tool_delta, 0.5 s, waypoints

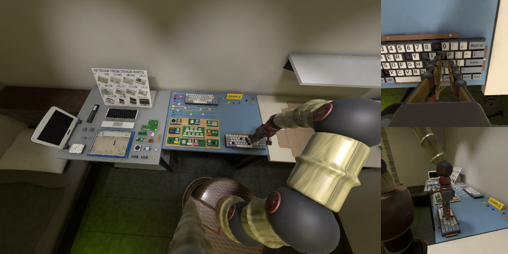R 460 863 324, 0 100 0, 100 0 -6, 14. Base. Camera 920, 0 89 45, 100 0 0

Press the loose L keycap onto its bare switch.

R500500507500500500515 B500500500
